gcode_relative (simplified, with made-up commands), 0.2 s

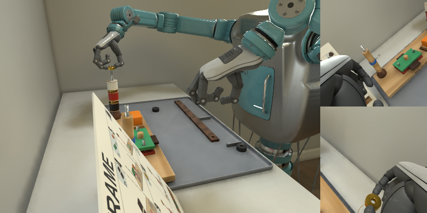R 652 -104 208, -14 38 -91, 94 35 1, 13, tips 17 26 107, 18 64 108, 6 44 67. L 469 280 198, -3 -19 -98, -99 15 0, 17, tips 17 -24 106, 17 -70 107, 6 -44 74. Base. Camera 708 698 384, -26 -89 -37, -96 28 -1

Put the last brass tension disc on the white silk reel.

T1 G91 G1 X0.7 Y0.4 Z-4.3 A0.0 B0.0 C0.0 S10.5
T2 G91 G1 X0.0 Y0.0 Z0.0 A0.0 B0.0 C0.0 S17.9
